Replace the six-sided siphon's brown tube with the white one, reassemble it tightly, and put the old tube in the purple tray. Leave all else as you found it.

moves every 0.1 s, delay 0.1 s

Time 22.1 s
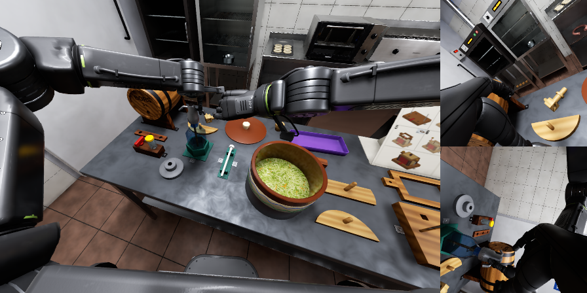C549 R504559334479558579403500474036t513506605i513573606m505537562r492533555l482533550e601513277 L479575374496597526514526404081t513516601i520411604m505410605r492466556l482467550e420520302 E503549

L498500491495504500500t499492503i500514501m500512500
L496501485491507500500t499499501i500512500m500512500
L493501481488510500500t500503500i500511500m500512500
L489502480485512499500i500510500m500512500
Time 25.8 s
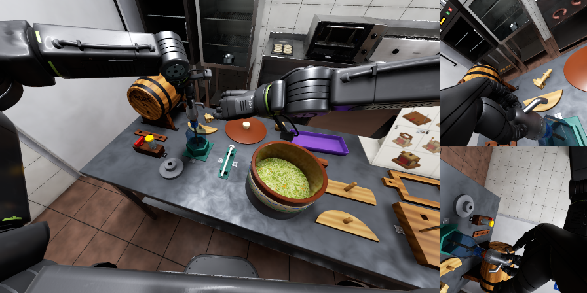C549 R504559334479558579403500474036t513506605i513573606m505537562r492533555l482533550e601513277 L473569364500600500511500401021t513479605i520445605m505445605r492466548l482466543e413516296 E503549

L500487499t502479493i498511497r499499499
L500493499
hold
hold
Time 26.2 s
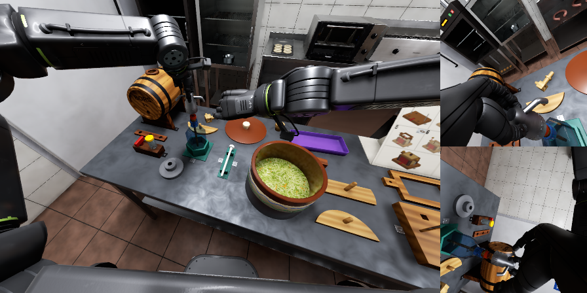C549 R504559334479558579403500474036t513506605i513573606m505537562r492533555l482533550e601512277 L473564364500600500511500401021t513479604i520445605m506445606r491464547l482465543e413514295 E503549

hold
L490499503
L479501509
L462506517500501500500
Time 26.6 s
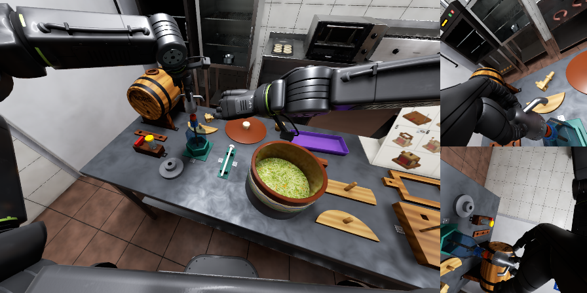C549 R504559334479558579403500474036t513506605i513573606m505537562r492533555l482533550e601512277 L471564365500600500511500401021t513478604i519445606m506445606r491464547l482465543e413514295 E503549

L450513523500503500500
L448529523500507500500e474525496
L454546521501512499500e474530497
L463562516501516499500e476537499
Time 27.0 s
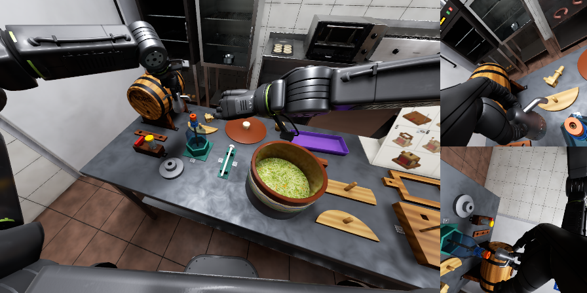C549 R504559334479558579403500474036t513506605i513573606m505537562r492533555l482533550e601512277 L457570372501600500506500400021t513478604i519445606m506445606r491464547l482465543e406519294 E503549

L469571513501519499500e480540501
L473576511501519499500e485541503
L476577509502518499500t500479493m499511495r500499500e490542505
L482575506502514499500e496538507
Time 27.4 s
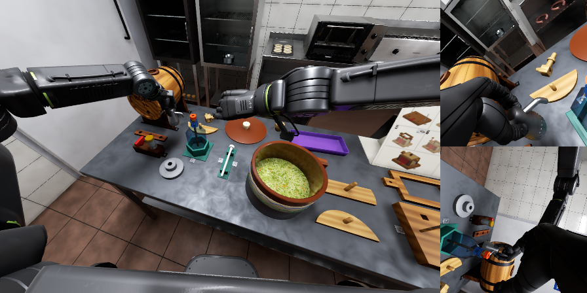C549 R504559334479558579403500474036t513506605i513573606m505537562r492533555l482533550e601513277 L447592377502600500486500401021t513478604i519445606m506445606r491464547l482465543e399531294 E503549

L489571503501509499500
L495560501501505500500
L499548499
L501532498
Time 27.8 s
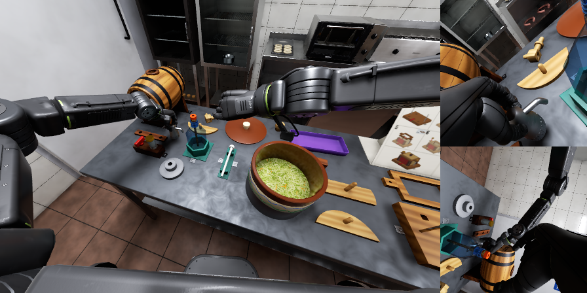C549 R504559334479558579403500474036t513506605i513573606m505537562r492533555l482533550e601513277 L443614378502600501476501403021t513478604i519445606m505445606r491464547l482465543e399542295 E503549

L501519498
hold
hold
hold
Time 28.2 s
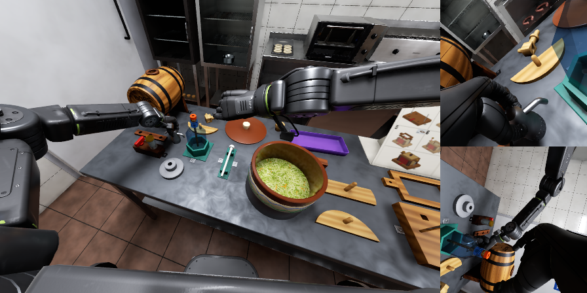C549 R504559334479558579403500474036t513506605i513573606m505537562r492533555l482533550e601513277 L443620378502600501476502403021t513478604i519445606m505445606r491464547l482465543e399547297 E503549

hold
L501499499500499500500t501484496i499508498m500508497
L501499499500498500500t500495499i500503499m500503499
Lt500501500i500499500m500499500
Lt500501500m500499500
